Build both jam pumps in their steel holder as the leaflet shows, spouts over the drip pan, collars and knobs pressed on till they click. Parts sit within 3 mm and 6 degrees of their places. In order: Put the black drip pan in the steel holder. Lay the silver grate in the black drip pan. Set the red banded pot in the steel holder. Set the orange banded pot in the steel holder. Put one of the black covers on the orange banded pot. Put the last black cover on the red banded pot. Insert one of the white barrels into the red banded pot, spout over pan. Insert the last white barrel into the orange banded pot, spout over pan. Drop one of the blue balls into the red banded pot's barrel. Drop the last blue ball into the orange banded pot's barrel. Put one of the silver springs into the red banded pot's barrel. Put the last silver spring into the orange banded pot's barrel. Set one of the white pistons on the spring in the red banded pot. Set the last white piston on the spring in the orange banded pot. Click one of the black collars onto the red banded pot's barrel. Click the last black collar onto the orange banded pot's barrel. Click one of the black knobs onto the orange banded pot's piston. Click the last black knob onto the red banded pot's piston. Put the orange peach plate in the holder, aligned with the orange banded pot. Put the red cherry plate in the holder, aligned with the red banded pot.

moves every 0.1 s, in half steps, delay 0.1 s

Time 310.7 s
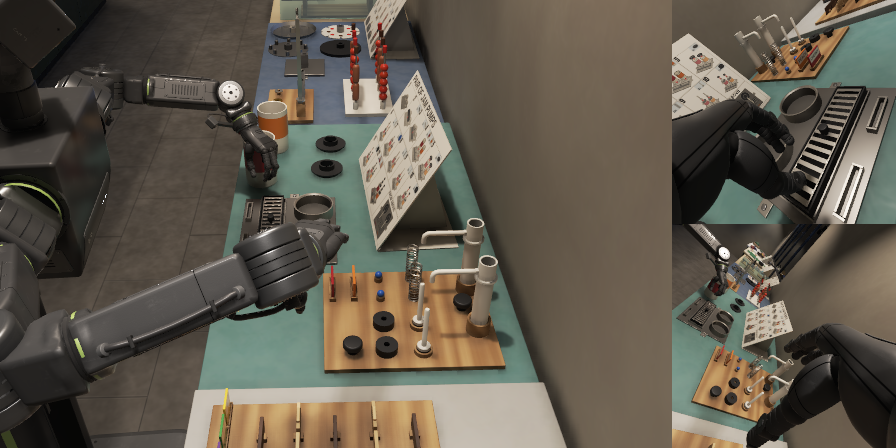C536 R488636413508594533523466591080t513490603i518589604m503590605r489590602l476588586e413620358 L449710598501597477416514553029t513482604i520440605m505440605r492466555l482467550e360659604

L452446612511462481500e442524469
L452452612511462481500e452522473
L452464612510462479500e463520476
L454476610508464481500
L462498588507470485500
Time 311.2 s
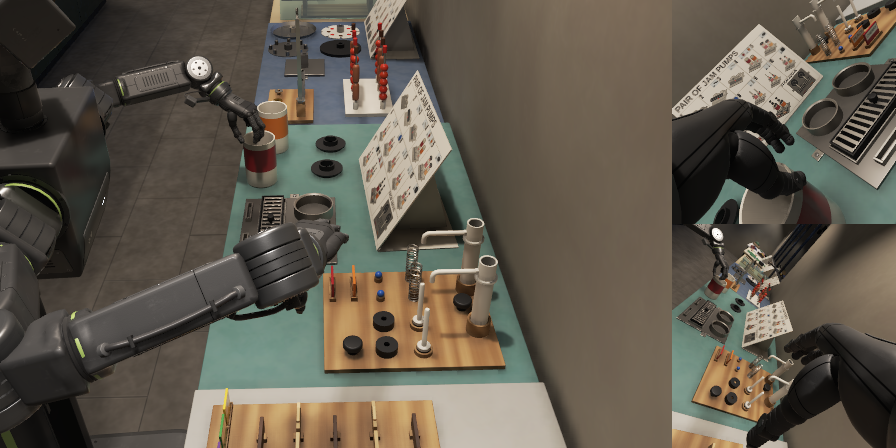C536 R488636413508594533523466591080t513490603i518589604m503590605r489590602l476588586e413620358 L440698624524596488407526527029t513482604i520440605m505440605r492466555l482467550e347665597

L472520560506480490500
L484524531
hold
hold
L497500500500498500500
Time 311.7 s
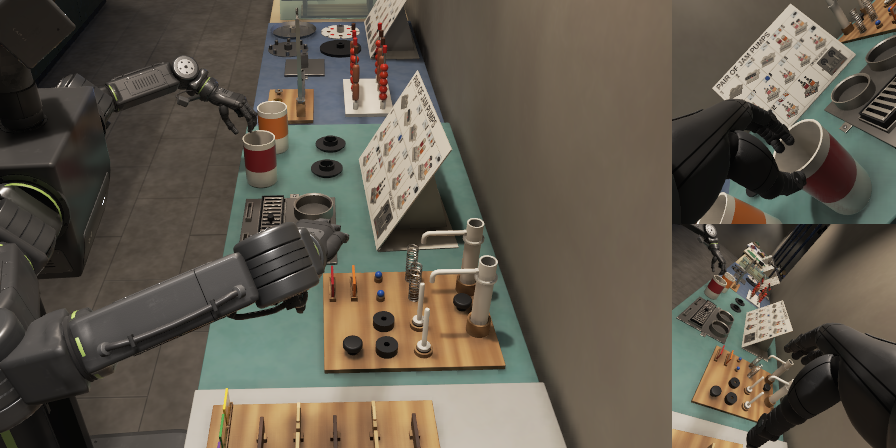C536 R488636413508594533523466591080t513490603i518589604m503590605r489590602l476588586e413620358 L436700635530595494407531518029t513482604i520440605m505440605r492466555l482467550e346668595

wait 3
L498500499
hold
L498500496
hold
hold
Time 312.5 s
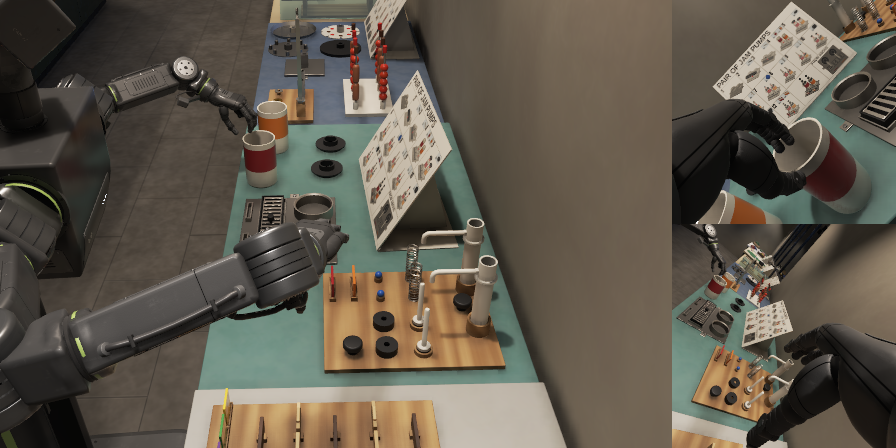C536 R488636413508594533523466591080t513490603i518589604m503590605r489590602l476588586e413620358 L436701634530595494406531517029t513482604i520440605m505440605r492466555l482467550e346668595

hold
L498516499t500499500i500501500m500502500
L501532498t500496500i500504500m500505500
L500546500i500504500
L500546500t500496500i500505500m500505500
L498532499t500496500i500505500m500505500
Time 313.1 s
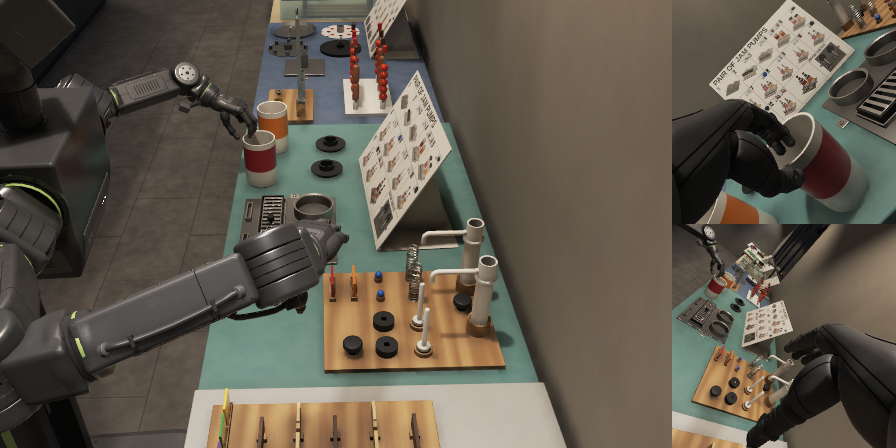C536 R488636413508594533523466591080t513490603i518589604m503590605r489590602l476588586e413620358 L436706634530595494406531517022t513478604i520444605m505444605r492466555l482467550e347671594

Li500505500m500505500
Lt500497500i500505500m500505500
Lt500496500i500505500m500505500
Li500505500m500505500
Lt499496500i500505500m500505500
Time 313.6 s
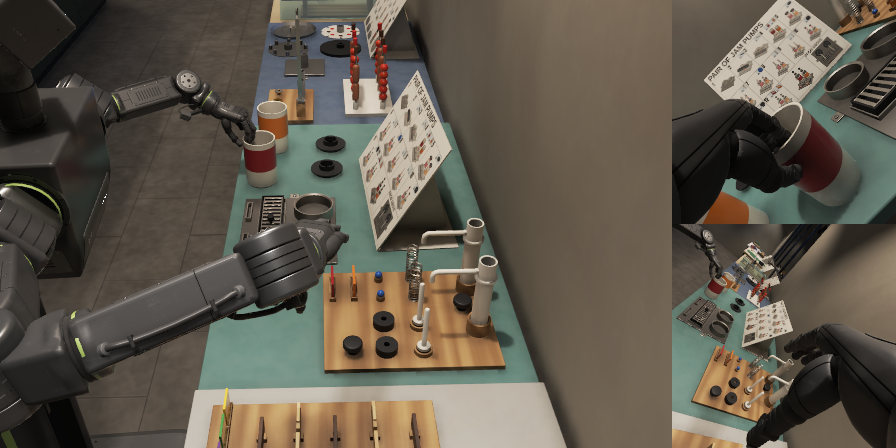C536 R488636413508594533523466591080t513490603i518589604m503590605r489590602l476588586e413620358 L436709634530595494406531517009t513473604i520451605m505452605r492466555l482467550e347672594

Lt499496500i500505500m500505500
Lt500496500i500505500m500504500
Lt500496500m500501499
L497496500t501492497i498505498m500505497
L497480500t503475488i495513493m499512492r500500498l501500498
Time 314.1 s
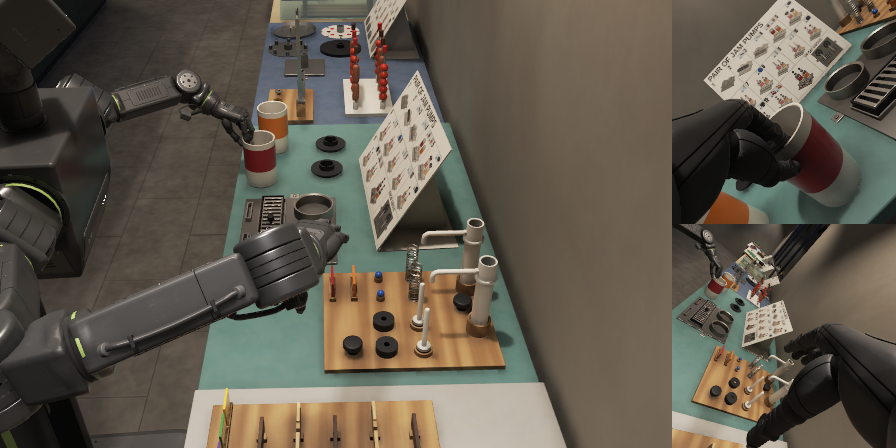C536 R488636413508594533523466591080t513490603i518589604m503590605r489590602l476588586e413620358 L436709634530595494406531517002t512470605i521456606m505456606r492466555l482467550e347672594

L497460500t506462476i494520489m498519488
L498444499t507461473i496521488m498521486r500500497l501500498e492478509
L498442499i497523487l500500498e492476509
L500458497500500497500t507463474i495522487m498521485r500500498e496484507
L498476499r500500498l500500498
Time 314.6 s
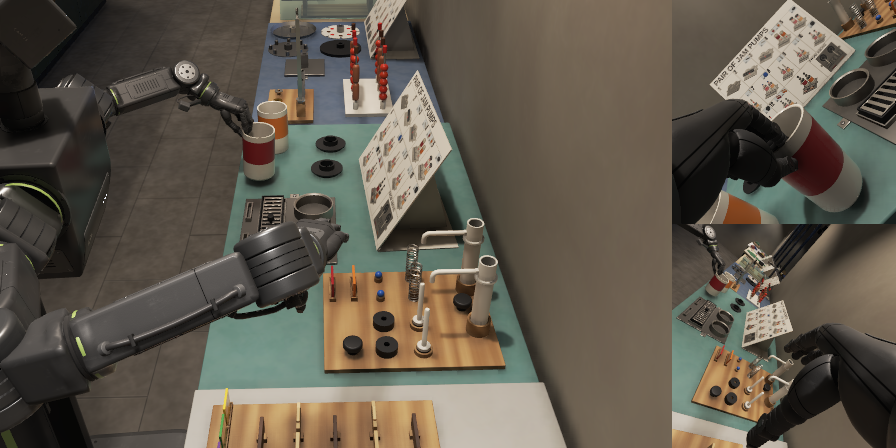C536 R488636413508594533523466591080t513490603i518589604m503590605r489590602l476588586e413620358 L436702634530595495406531517000t512466603i519458605m505457605r492466553l482467548e346669595

Li494520488r500500498
hold
Lr500500498l500499498
hold
hold
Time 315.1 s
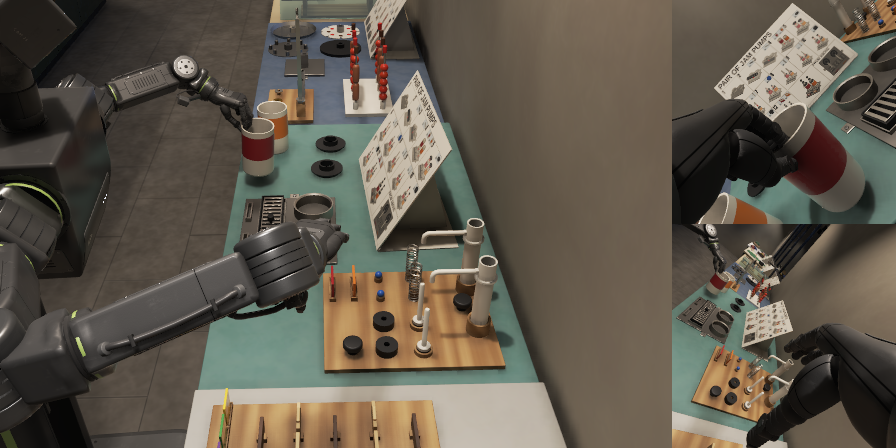C536 R488636413508594533523466591080t513490603i518589604m503590605r489590602l476588586e413620358 L436700634531595494407531517000t512466603i520458605m505457605r492467549l482466544e345668595

L497494497r500499499l500499498
hold
hold
Lr500499499
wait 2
L514494483500504497500
L531490466500510497500i494519489m497522484r499499499
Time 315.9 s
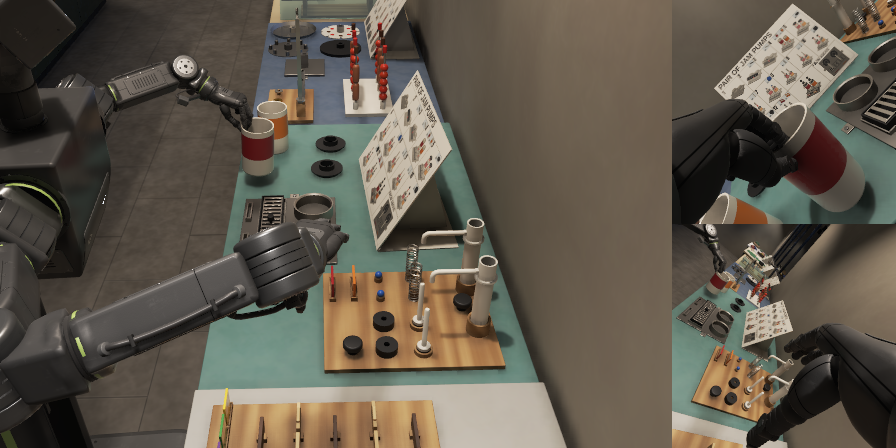C536 R488636413508594533523466591080t513490603i518589604m503590605r489590602l476588586e413620358 L436699634531595494407531517000t512466603i520458605m505457605r492465547l482465543e345668595

L555486442498516496500
L571482426497518495500
L583480415497520495500e539488522
L588480409497522495500e548482527
L589482408497524495500e555478528
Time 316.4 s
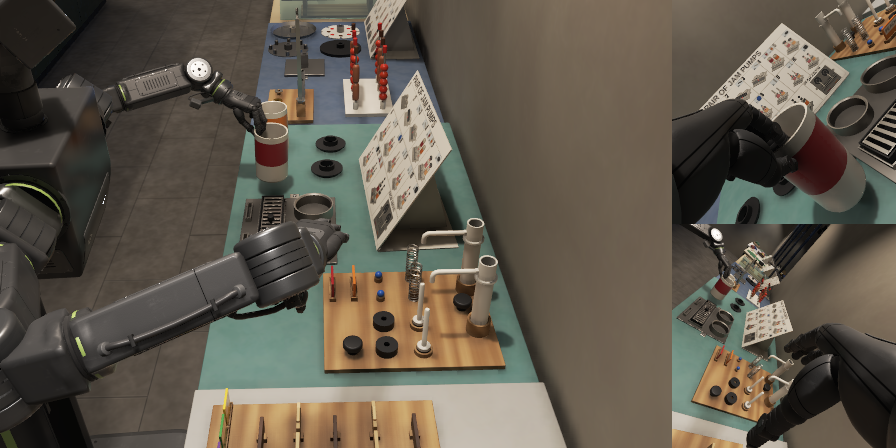C536 R488636413508594533523466591080t513490603i518589604m503590605r489590602l476588586e413620358 L450697621532594489410534527000t512466603i520458605m506457605r491464547l482465542e352666599

L589482408495524493500e562476529
L588486409495524493500
L583494415495522493500
L561508434497516495500
L539518457498510496500
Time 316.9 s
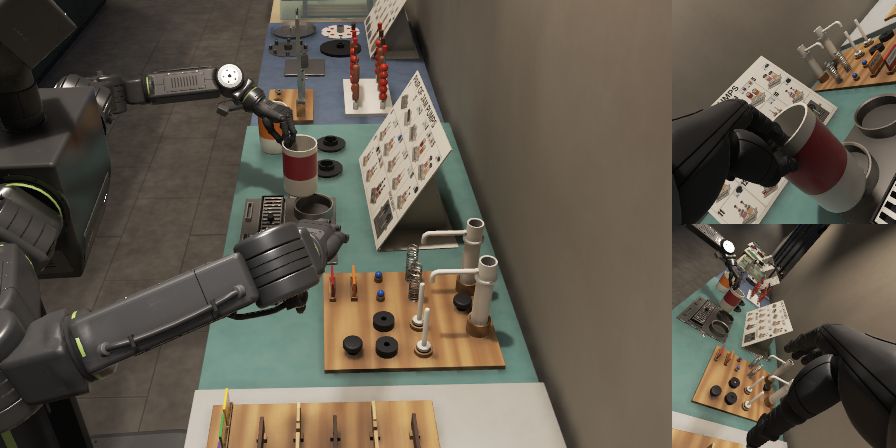C536 R488636413508594533523466591080t513490603i518589604m503590605r489590602l476588586e413620358 L469695601532593481417537542000t512466603i520458605m506457605r491464547l482465542e366661605

L517516477
L506508490
L500500497
hold
hold
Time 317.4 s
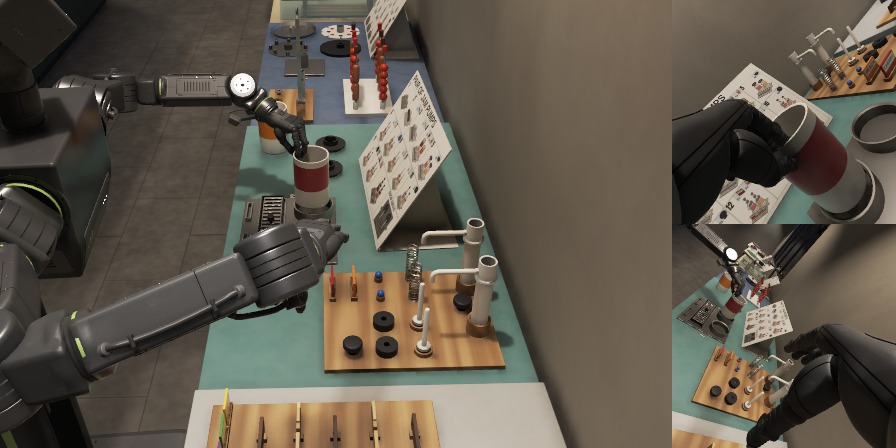C536 R488636413508594533523466591080t513490603i518589604m503590605r489590602l476588586e413620358 L473698597532593480419538544000t512466603i520458605m506457605r491464547l482465542e369661605

L496504502500498497500
L494510500498498496500t508463474m497523483
L494516500
L496518499
L497526500
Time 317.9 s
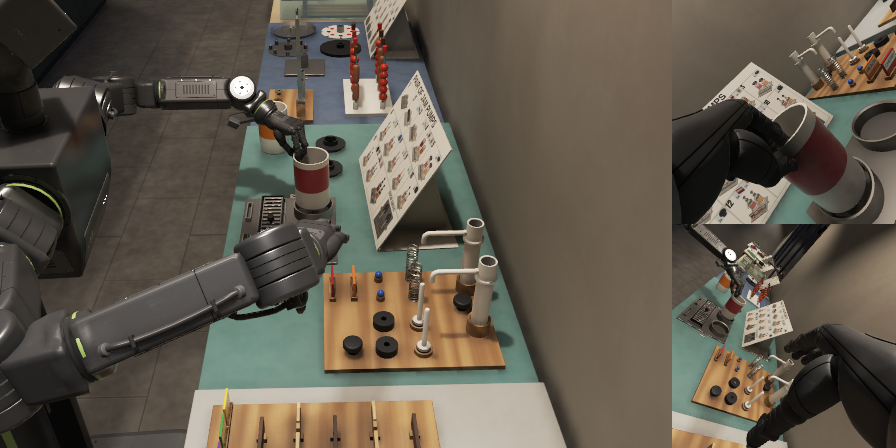C536 R488636413508594533523466591080t513490603i518589604m503590605r489590602l476588586e413620358 L473700598534592480419539543000t512466603i520458605m506457605r491464547l482465542e368663604

L497534500
L498534499e505514494
L498528499
hold
L496506499
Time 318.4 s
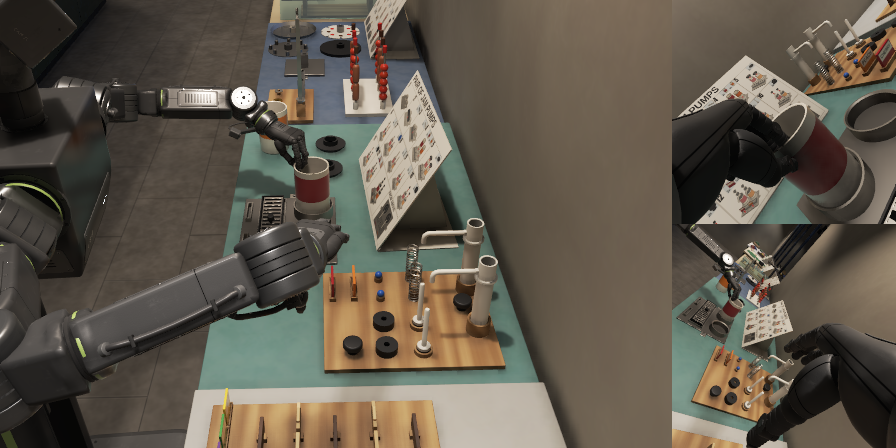C536 R488636413508594533523466591080t513490603i518589604m503590605r489590602l476588586e413620358 L473707598534592480419539543000t512466603i520458605m505457605r491464547l482465542e369667603

hold
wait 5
L497498500
hold
hold
L498500499t504479490i497510495m498513492
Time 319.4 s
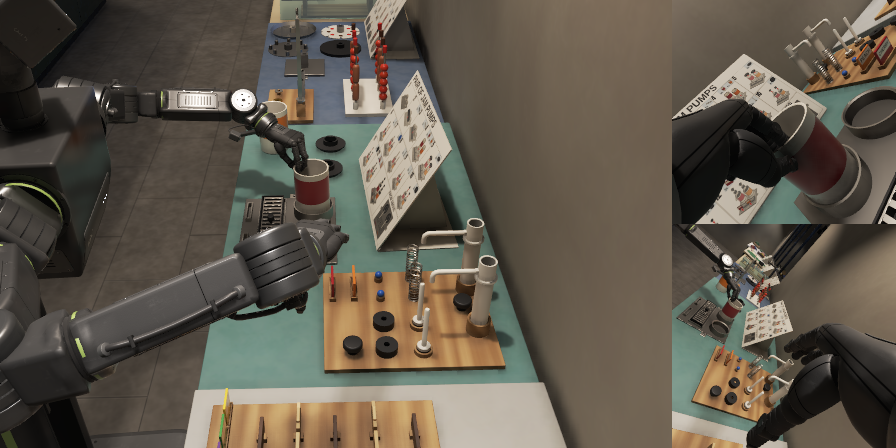C536 R488636413508594533523466591080t513490603i518589604m503590605r489590602l476588586e413620358 L473708598534592480419539543000t512467603i520458605m506457605r491464547l482465542e369667603

Lt500501500i500501500m500501500
Li500499500m500499500
L497502500t500501500i500499500m500499500
Lt500501499i500498499m500498499
Lt500502499i500498499m500498499
Lt500509500i501490499m499491499r500501503l500501503
Lt500510501i500485500m499486499
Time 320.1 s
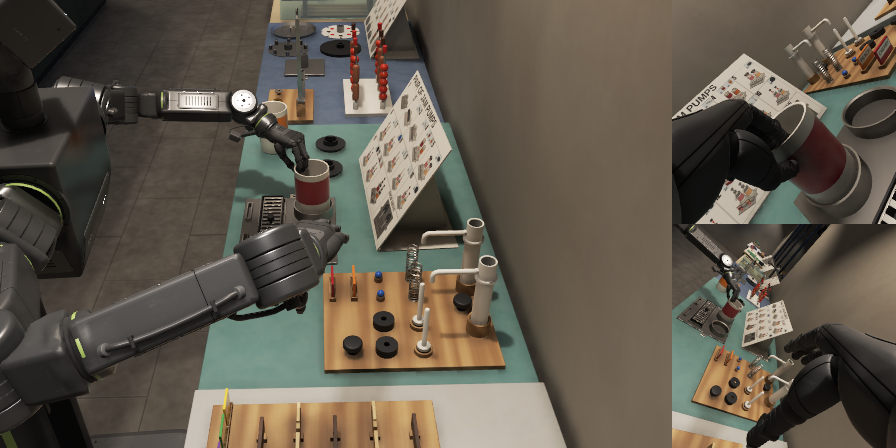C536 R488636413508594533523466591080t513490603i518589604m503590605r489590602l476588586e413620358 L473708598534592480419540543003t512469603i520455605m506453606r491464547l482465542e369667602

Li499488500m499489499r500501506l501502505
Li499495501m500496500l500500503
Lt501501501i500500501l500500503
Lr500500502
Li500501500
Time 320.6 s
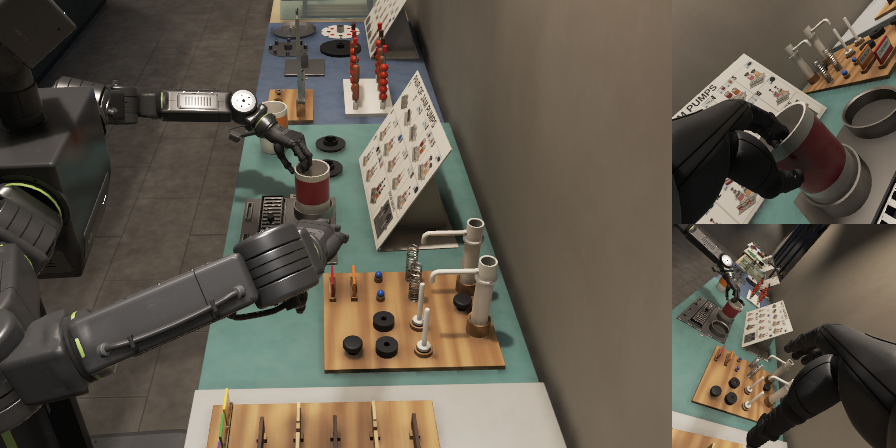C536 R488636413508594533523466591080t513490603i518589604m503590605r489590602l476588586e413620358 L473708598534592480419540543025t513479605i520442606m506442605r491466554l481466548e369667602

Ll501500501
L497484500r500500501
L497462500
L491444516502492501500r500501501l500501501
L481440541500480503500
L469448568500470503500
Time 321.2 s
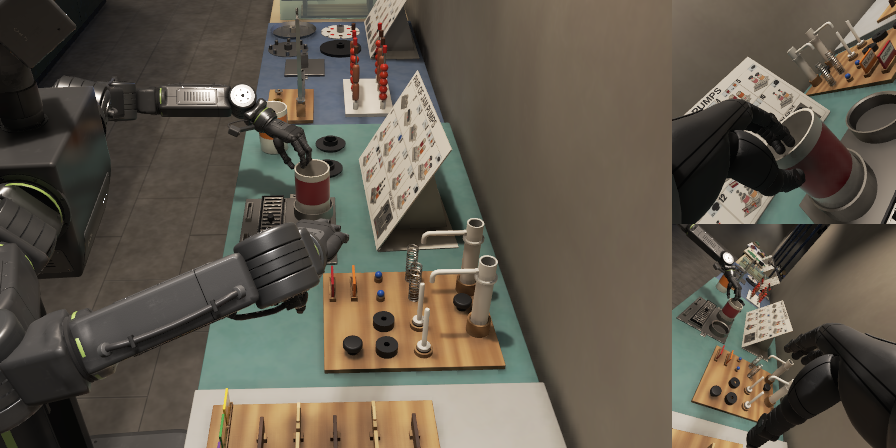C536 R488636413508594533523466591080t513490603i518589604m503590605r489590602l476588586e413620358 L472702599534592481418539541025t513479605i520442605m506442605r491466555l482467550e367663604

L460460587500462503500
L455472599500456503500
L456482604502454504500e460490495
L455490606502454504500e467490496
L455496606502454504500e471488497
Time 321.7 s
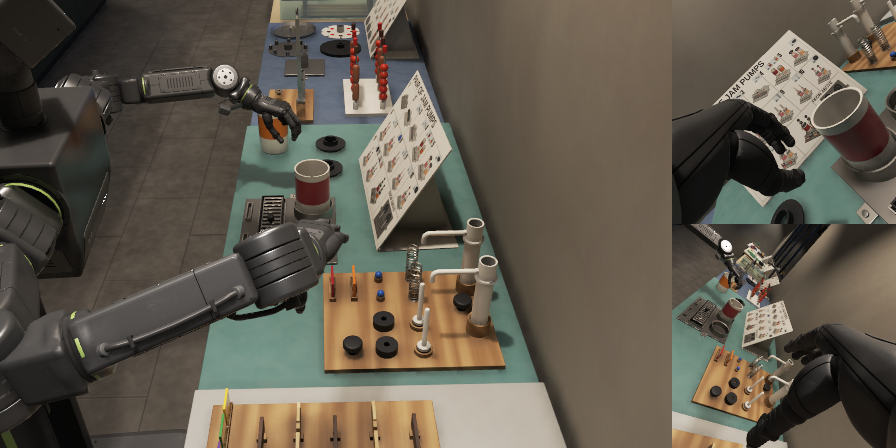C536 R488636413508594533523466591080t513490603i518589604m503590605r489590602l476588586e413620358 L464695619536593491408537515025t513479605i520442605m506442605r491466556l482468550e358661603

L453500607502454504500e477490496
L453502607502452504500e483490499
L453504607502454504500e487488500
L455504606502454504500e493486502
L455504609502454504500
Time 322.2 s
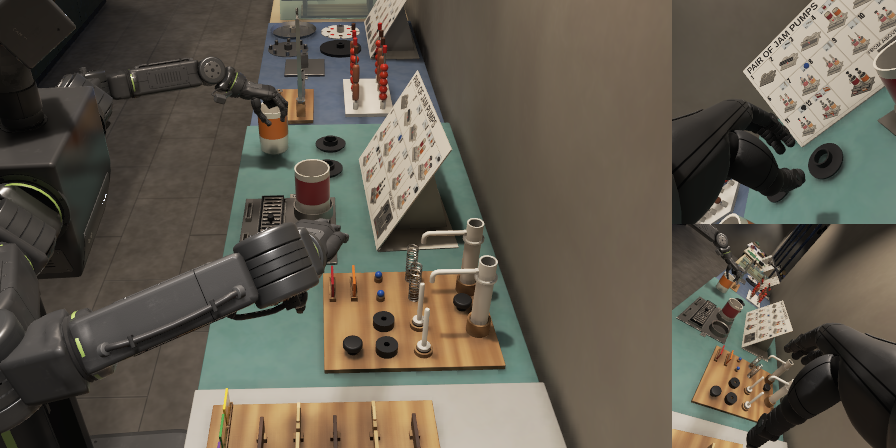C536 R488636413508594533523466591080t513490603i518589604m503590605r489590602l476588586e413620358 L455695642534594503407534484025t513479605i520442605m506442605r491466556l482468550e354658603

L455504609502452504500e506498502
L455504606502452504500
L456504604502454504500
L462510588503460503500
L471524565503472503500
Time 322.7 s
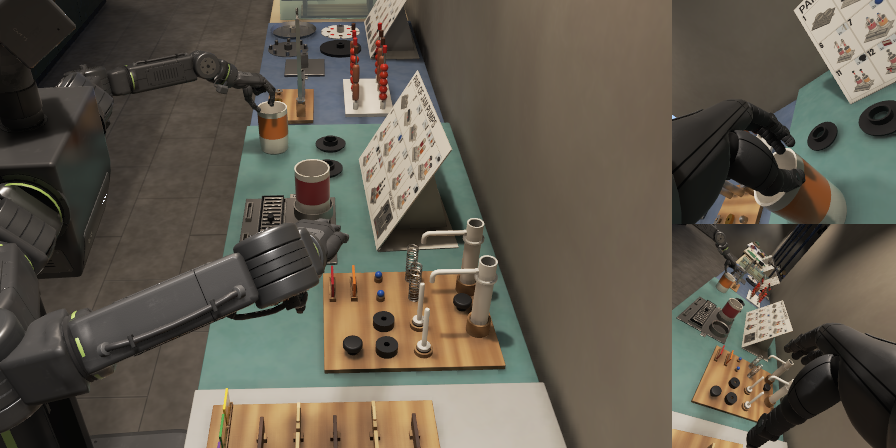C536 R488636413508594533523466591080t513490603i518589604m503590605r489590602l476588586e413620358 L446696666528595514417531454025t513479605i520442605m506442605r491466556l482468550e356657604

L482528537503484503500
L490520518502492501500
hold
hold
L497498497
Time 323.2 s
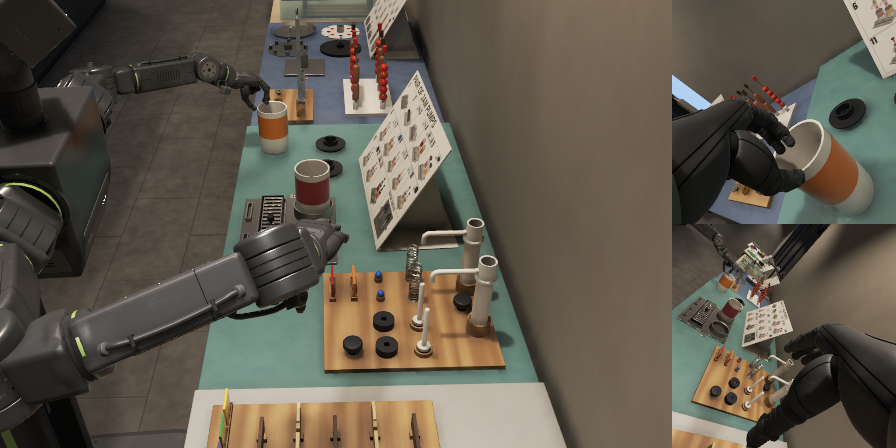C536 R488636413508594533523466591080t513490603i518589604m503590605r489590602l476588586e413620358 L443701672526595517422531446025t513479605i520442605m506442605r491466556l482468550e358657604

hold
hold
hold
L500516497t500494500i500505500m500504501
L500534494
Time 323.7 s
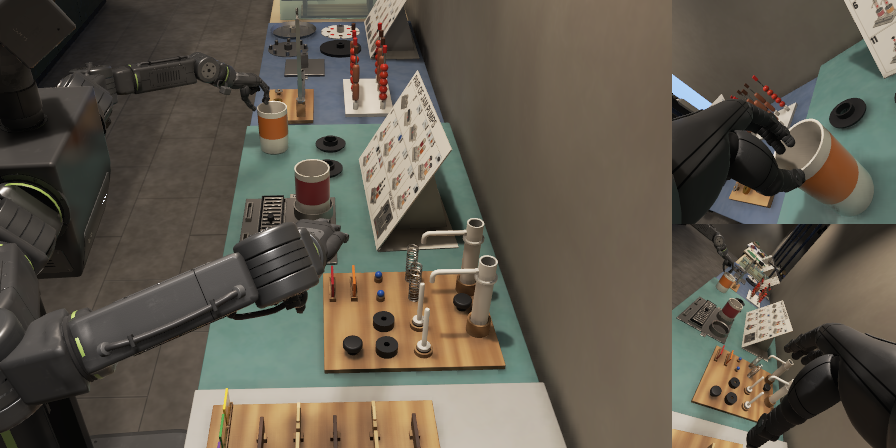C536 R488636413508594533523466591080t513490603i518589604m503590605r489590602l476588586e413620358 L443701672526595517422531446023t513478605i520443605m506442605r491466556l482468550e358657604

L500546494t500495500i500506500m500505500
L498548496t500495500i500506500m500506500
L497534497t500495500i500506500m500506500
Lt500495500i500506500m500506500
Lt500495500i500506500m500506500
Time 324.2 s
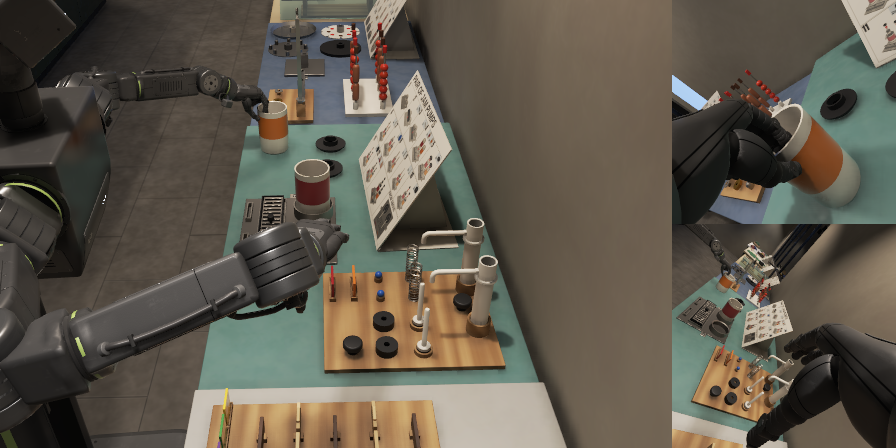C536 R488636413508594533523466591080t513490603i518589604m503590605r489590602l476588586e413620358 L443710672526595518422531446005t513470605i520453606m506451606r491466556l482468550e359660604

L498498499t499500500i500506500m500506500
Lt500491497i499505498m499504498
Lt503474488i496513493m499510493r500500498l501499498
Lt506460475i494519489m498516488
L498494499t508459470i495518488m498520486r500500497l501500498
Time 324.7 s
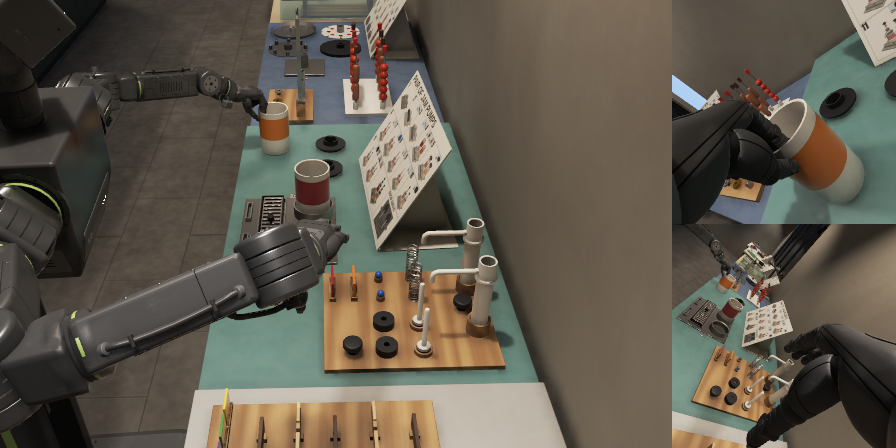C536 R488636413508594533523466591080t513490603i518589604m503590605r489590602l476588586e413620358 L443710672525595517422531446000t512466604i519458605m506455605r491466554l482467549e359660604

L498476499t508462474i495518490m497520487l501500498
L498458499t507470483i496514493m498517490r500500498e492482504
L498444499t507470483i496515493m498518489r500500498l500500498
L498442499t508466479i495517491m498520487r500500498l500500498
L497454497t508463474i494519489m498522485r500500498
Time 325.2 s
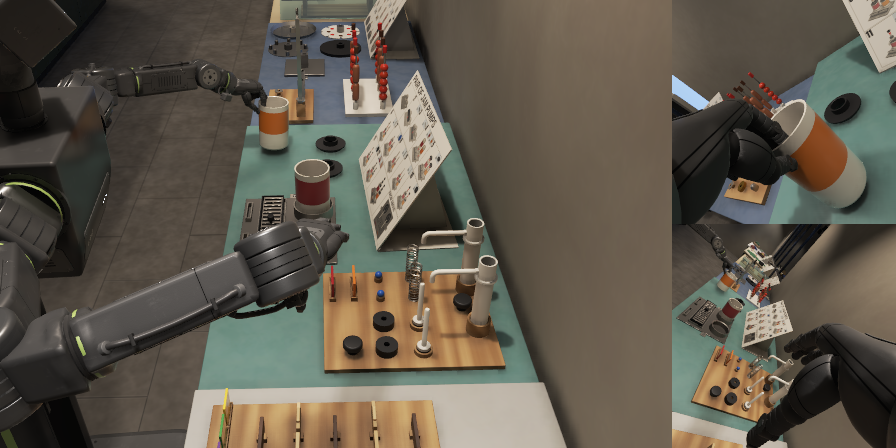C536 R488636414508594533523466591080t513490603i518589604m503590605r489590602l476588586e413620358 L443704672525595517422531446000t512465604i520457605m506455605r491467551l482467546e358657604

Lt509461472i494520488m497522484r500500498l500500498
Lr500499498
Lr500499498l500499498
hold
hold
hold
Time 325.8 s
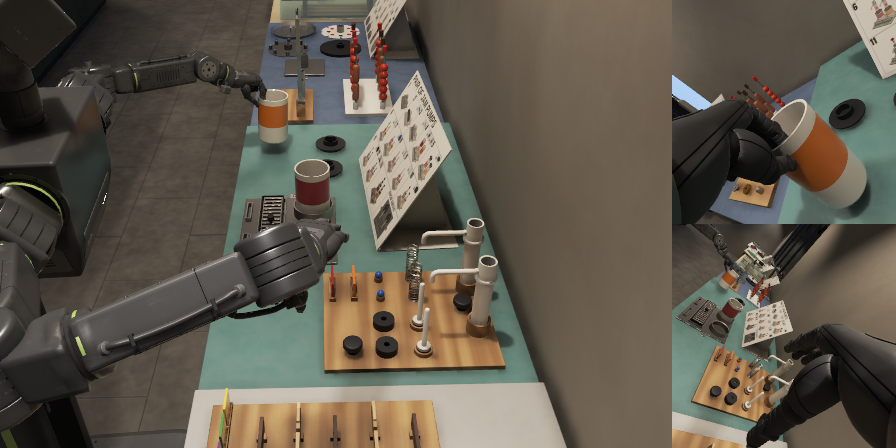C536 R488636414508594533523466591080t513490603i518589604m503590605r489590602l476588586e413620358 L443700672525595517422531446000t511465603i520458605m506455605r492466548l482466543e357656604

Lm497523484r500499499l500499500
L498494496
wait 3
L494492474501504498500
L490488447501512498500
L484484410500520497500e446542467
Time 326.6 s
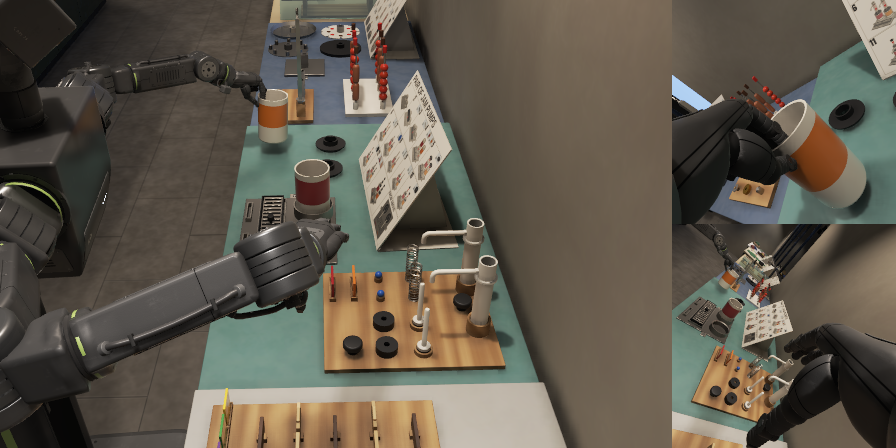C536 R488636414508594533523466591080t513490603i518589604m503590605r489590602l476588586e413620358 L443699671525595517421531446000t511465604i520458605m506455605r492465547l482465543e356657604

L481480387500528497500e438546458
L478478371500532497500e436554448
L479476364500534497500t511461472m497523483r500499499e442552445
L480476363500534497500e446546446
L480476363498536496500e456550444
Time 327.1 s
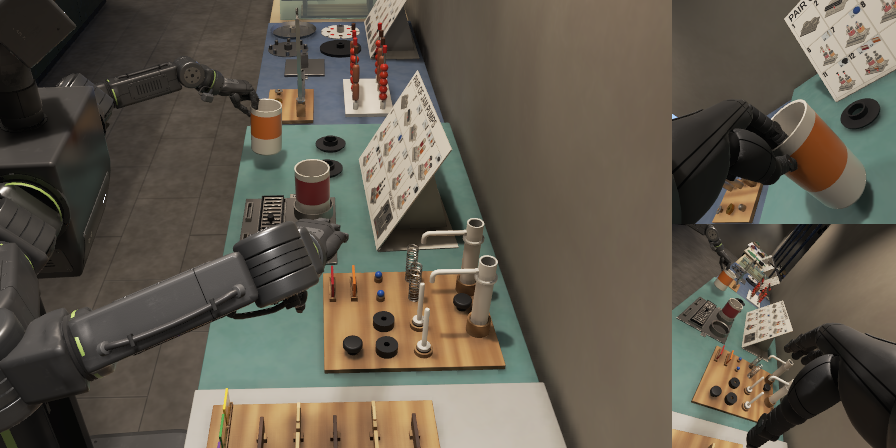C536 R488636413508594533523466591080t513490603i518589604m503590605r489590602l476588586e413620358 L439696648529595513413532462000t512465604i520458605m506455605r492465547l482465543e343666595

L479478361498536496500e462542446
L479478361498536496500
L479478361498536496500e465528449
L480480363500536497500e473534448
L486480362498538499500e479528456
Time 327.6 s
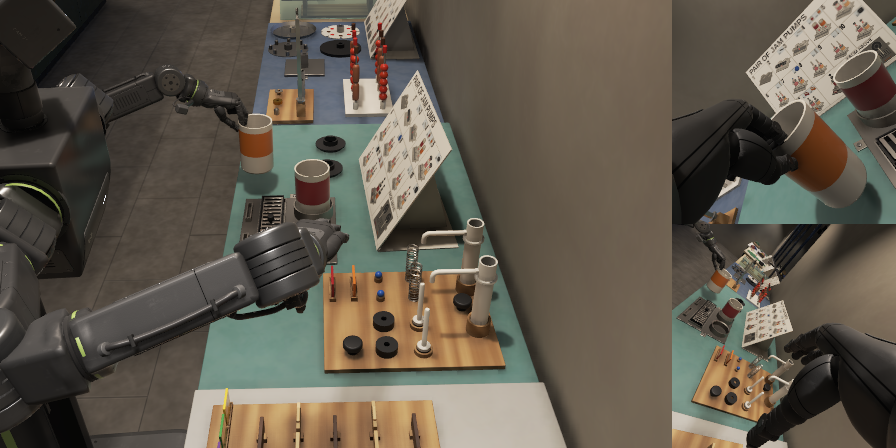C536 R488636413508594533523466591080t513490603i518589604m503590605r489590602l476588586e413620358 L435692615534594504407534487000t512465604i520457605m506455605r492464547l482465543e332676581

L499482365497538497500e486516473
L527490373497540497500
L556500385498540496500
L587508401498540496500
L605512416498538496500
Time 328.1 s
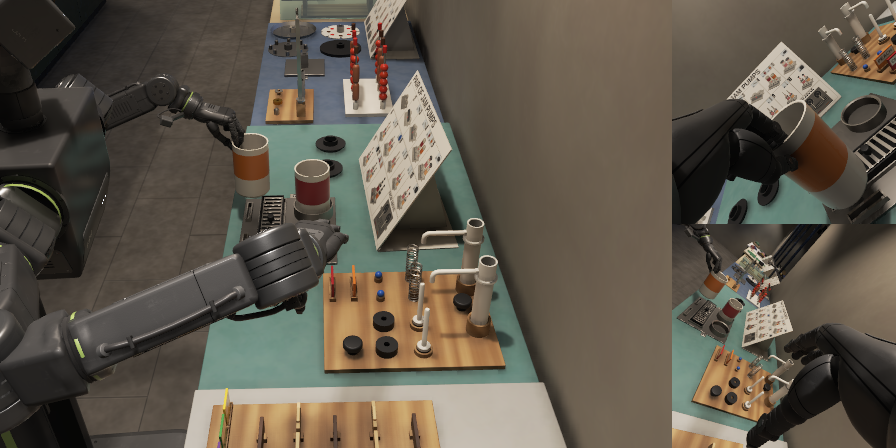C536 R488636413508594533523466591080t513490603i518589604m503590605r489590602l476588586e413620358 L440690588535594495407535513000t512465604i520457605m506455605r492464547l482465543e336678582

L616516425498536496500
L616516428498534496500
L615516430498534496500
L607516433498532496500
L584520448501526496500
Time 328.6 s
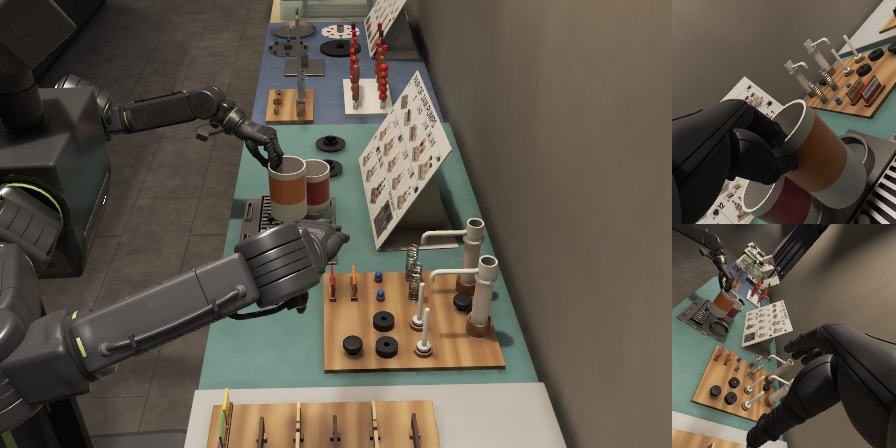C536 R488636413508594533523466591080t513490603i518589604m503590605r489590602l476588586e413620358 L462694573533593486413536535000t512465604i520457605m506455605r492464547l482465543e355676595

L555526466501518496500m497524482
L528520482
hold
hold
hold
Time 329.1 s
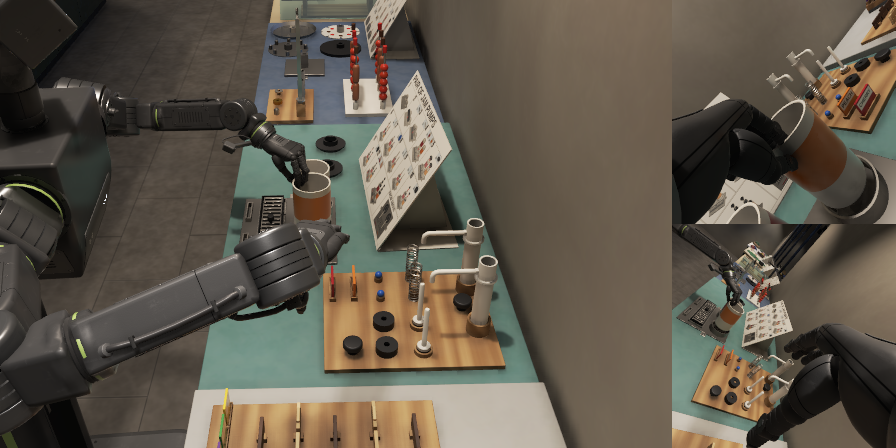C536 R488636413508594533523466591080t513490603i518589604m503590605r489590602l476588586e413620358 L475699566532593482419537546000t512465604i520457605m506455605r492464547l482465543e370674599

L498496499498500499500
hold
L497498500
L496506499498498499500
L493512499
L493516499
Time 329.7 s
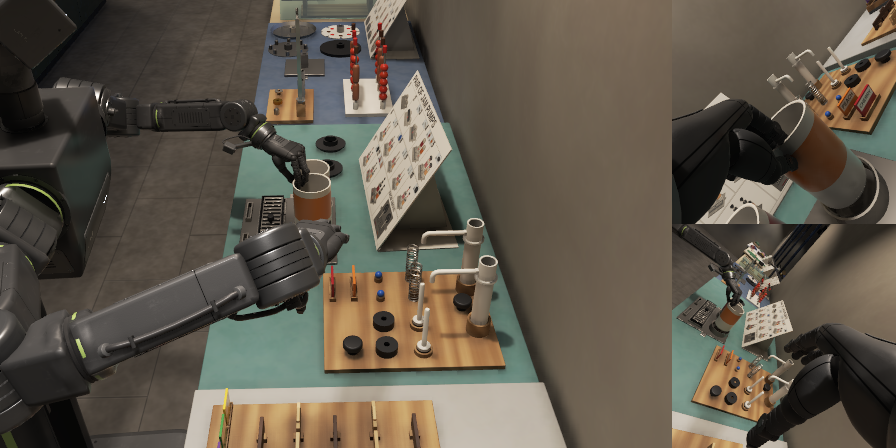C536 R488636413508594533523466591080t513490603i518589604m503590605r489590602l476588586e413620358 L474699566533593482419538545000t512465604i520457605m506455605r492464547l482465543e369674599

L496520499
L497528500
L497534500
L497534500
L497528500t511461473
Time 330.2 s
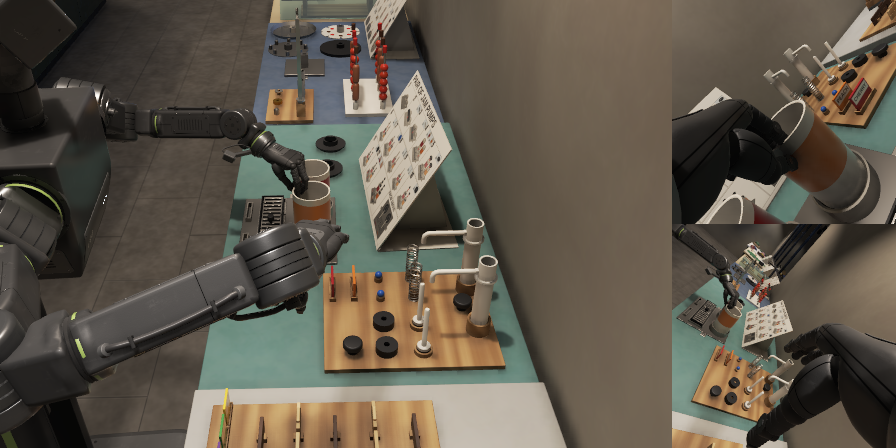C536 R488636413508594533523466591080t513490603i518589604m503590605r489590602l476588586e413620358 L474705566533593482419538545000t512465604i520457605m506455605r492464547l482465543e368677597

L497516500
hold
hold
L498500499t508469482i496515492m498519487
Lt503488496i498505498m499507497
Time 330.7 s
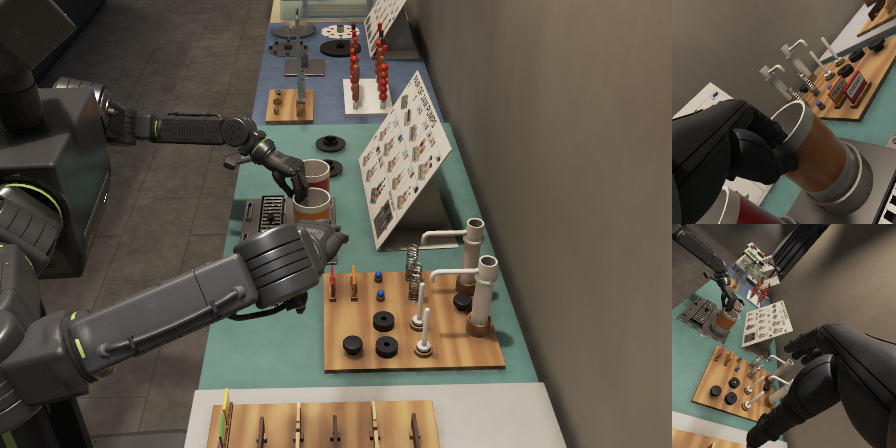C536 R488636413508594533523466591080t513490603i518589604m503590605r489590602l476588586e413620358 L474708566533593482419538545000t512465604i520457605m505455605r492464547l482465543e368678596

Lt500501500i500499500m500499500
Lt500501500
L497502500t500502499i501499499m500499499
Li500499499m500499499
Lt501505500i500494500m500495500r500501501l500500501
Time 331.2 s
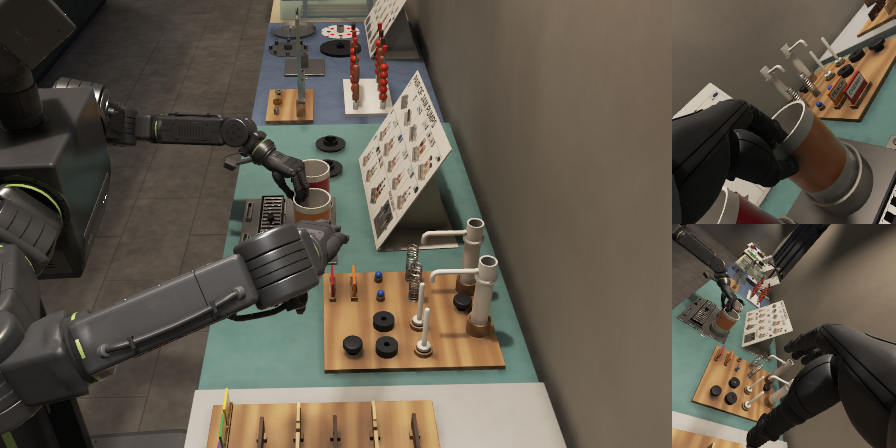C536 R488636413508594533523466591080t513490603i518589604m503590605r489590602l476588586e413620358 L474709565533593482419538545003t512468603i520454605m506452605r492464547l482465543e368678596

Lt501511501i500487500m500489500l500500502
Lt500515501i500484500m500484500r500500504l501502504
Lt500517501i500483501m500484500r500501504l501503504
Lt500518500i500483500m500484500r500501506l501501504
Lt500513500i500488500m500488500l500500503
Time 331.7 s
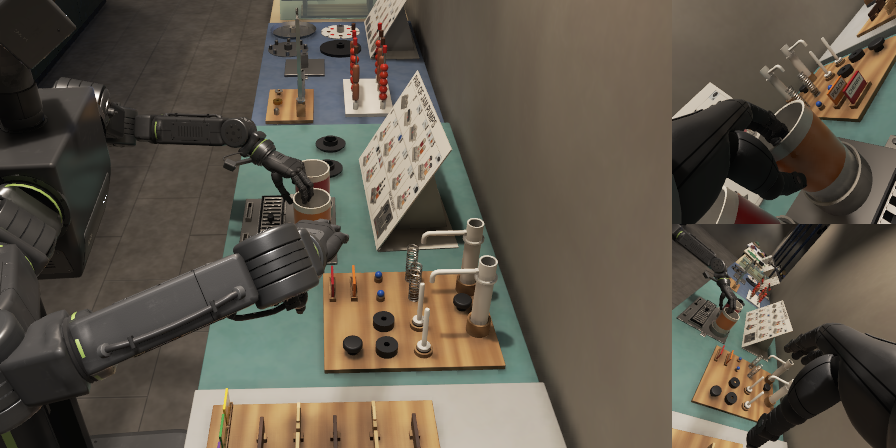C536 R488636413508594533523466591080t513490603i518589604m503590605r489590602l476588586e413620358 L474709565533593482419538545044t512489605i520432606m506432605r492466552l482467548e368678596

Li500493500r500500504
Lr500500502
hold
Lt500501500
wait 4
L497496500
L497480500
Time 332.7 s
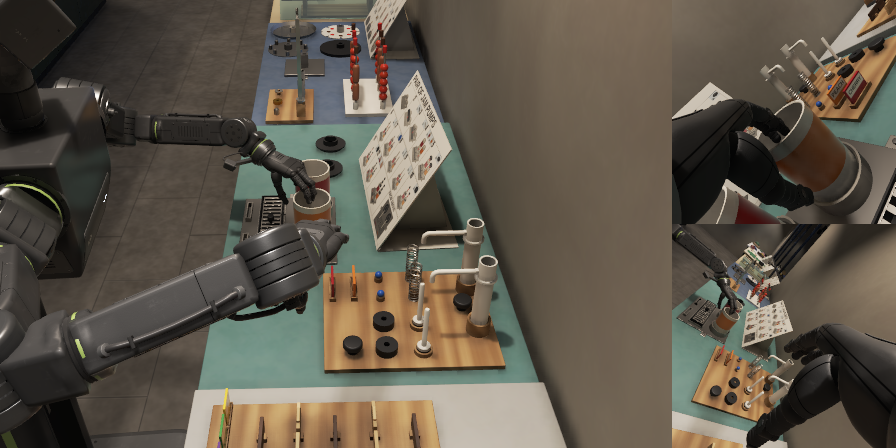C536 R488636413508594533523466591080t513490603i518589604m503590605r489590602l476588586e413620358 L474709565533592482419538545060t512497605i520425606m506425605r492466555l482467550e368678596

L499462502502500501500
L499444507503502505500
L498438514507504511500
L496442523510508516500
L497454529514508520500
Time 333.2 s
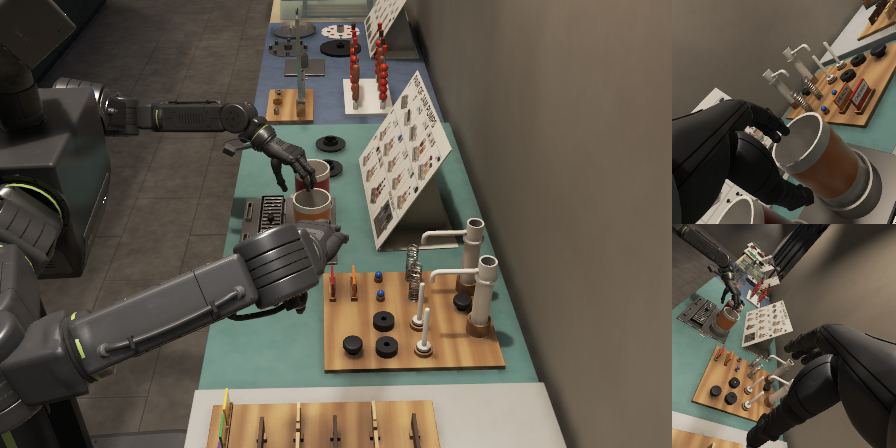C536 R488636413508594533523466591080t513490603i518589604m503590605r489590602l476588586e413620358 L474699567528595484418532547060t512497605i520425606m506425605r492466555l482467550e371671601

L497466529513508519500
L496476523510506516500
L496486515507504511500
hold
hold
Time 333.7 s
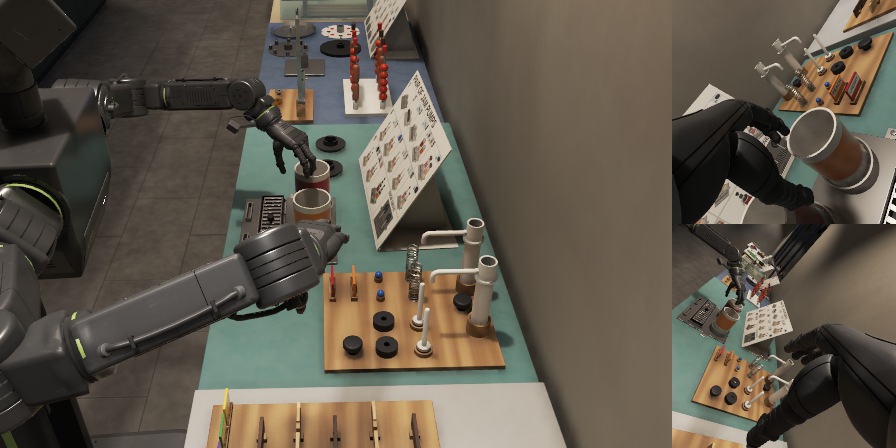C536 R488636413508594533523466591080t513490603i518589604m503590605r489590602l476588586e413620358 L473694572517598490417519553060t512497605i520425606m506425605r492466555l482467550e375663605

hold
hold
hold
hold
L499500502
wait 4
B501506499
B504516498
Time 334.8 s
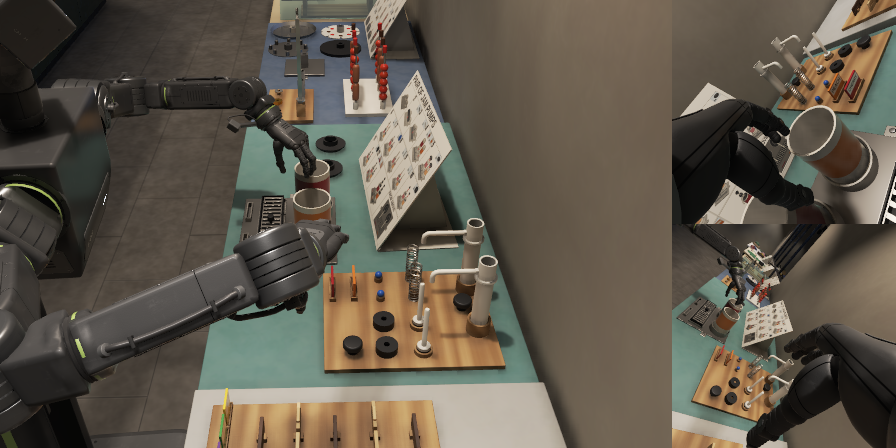C536 R488636413508594533523466591080t513490603i518589604m503590605r489590602l476588586e413620358 L473694572517598490417519553060t512497605i520425606m506425605r492466555l482467550e375663605

B506529496
B508540494
B511549493
B513556492
B514561491
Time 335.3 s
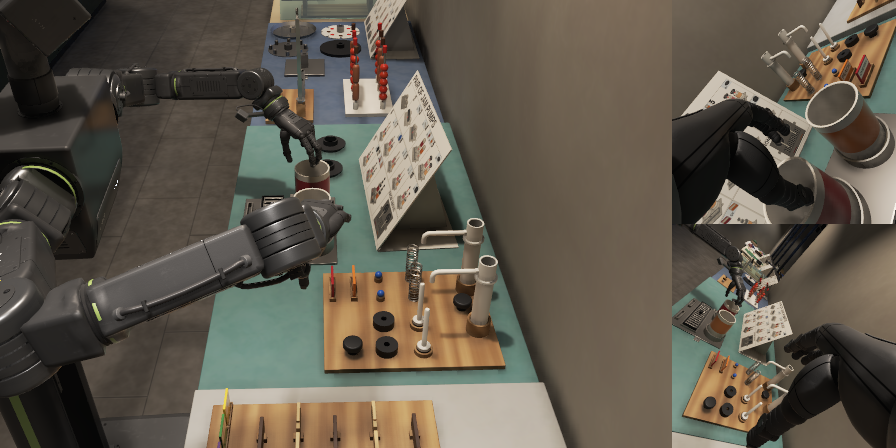C536 R489636431509594533524466591080t513490603i518589604m503590605r489590602l476588586e414620380 L477694590516598490418519554060t512497605i520425606m506425605r492466555l482467550e381663627

B514564491
B514565491
B514563491
B513559491
B511553493
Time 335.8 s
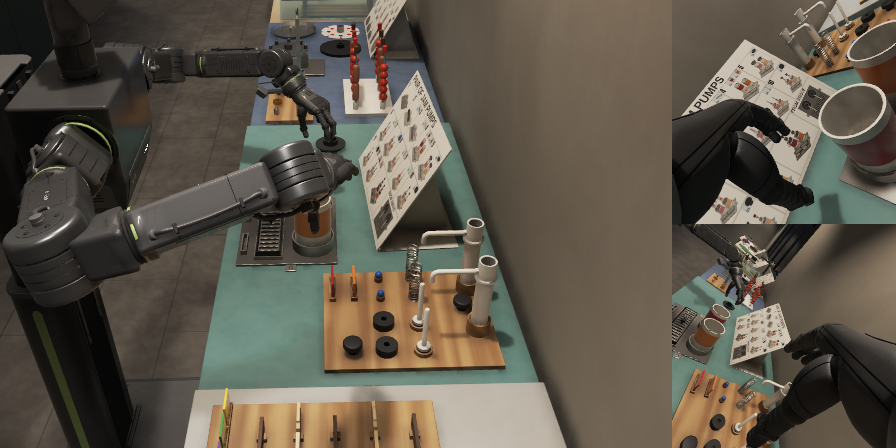C536 R493636461510594532528466590080t513490603i518589604m503590605r489590602l476588586e415620412 L486694620516598489420519557060t512497605i520425606m506425605r492466555l482467550e391663660

B509545494
B508535495
B505524496
B503512498
hold
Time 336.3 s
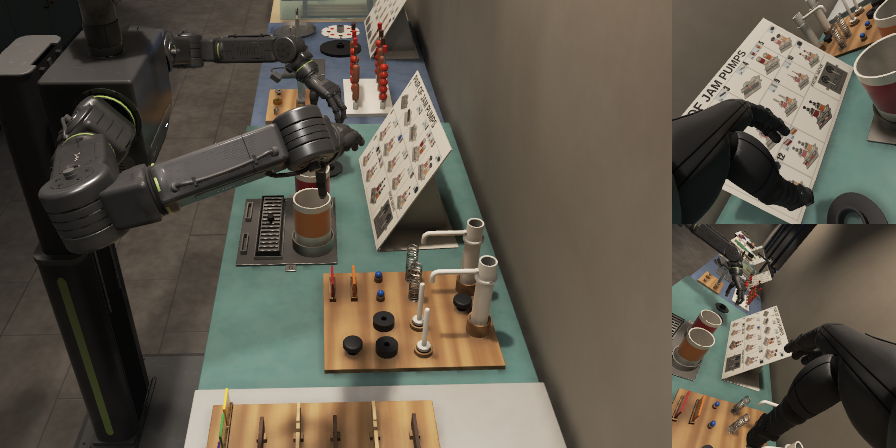C536 R495636478510594532529466590080t513490603i518589604m503590605r489590602l476588586e416620427 L491694637516598489421519559060t512497605i520425606m506425605r492466555l482467550e396663676

hold
hold
hold
hold
R497500503 L497502503
